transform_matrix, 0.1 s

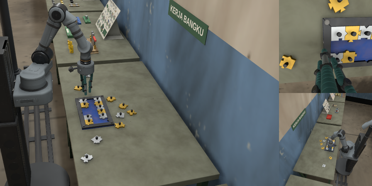R 358 79 53, 0 0 -100, 70 -72 0, 29. Base. Camera 218 -1612 1074, 24 82 -52, 97 -24 6
matrix: 0.719 0.695 -0.004 0.358 0.695 -0.719 0.000 0.079 -0.002 -0.003 -1.000 0.053; gripper: 0.029
base: 0.000 0.000 0.000

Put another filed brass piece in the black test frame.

matrix: 0.544 0.839 -0.003 0.340 0.839 -0.544 -0.001 0.133 -0.002 -0.003 -1.000 0.053
